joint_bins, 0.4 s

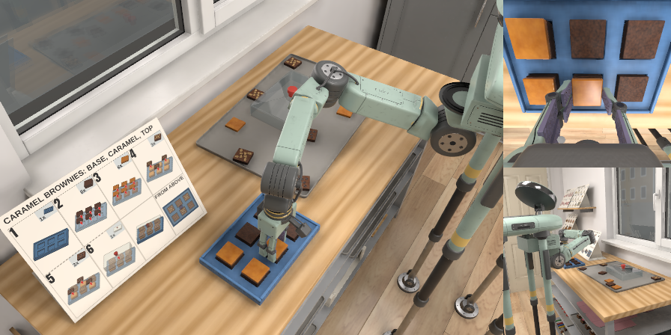R joints -8 106 -90 91 -74 90 -69, 543 446 49, 1 0 -100, -21 -98 0, 49. Torso joints 610. Base. Camera 340 1008 989, 29 -61 -74, -90 -43 0

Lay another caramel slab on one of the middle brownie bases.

128 127 127 128 127 127 128 97 128 128 128 128
